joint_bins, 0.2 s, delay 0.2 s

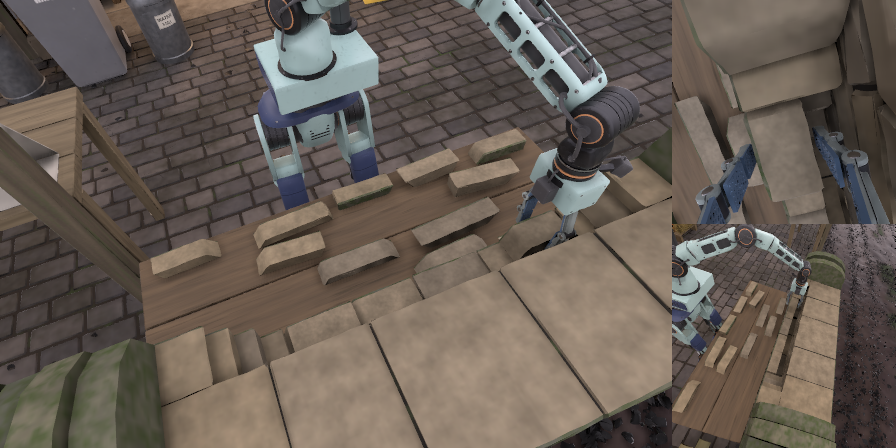R joints -31 60 -15 58 15 63 106, 631 263 243, 0 1 -100, 100 0 0, 72. Torso joints 424. Base. Camera 918 -203 919, -57 13 -81, 36 93 -10

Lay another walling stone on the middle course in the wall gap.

128 124 127 128 127 132 128 132 128 128 128 128
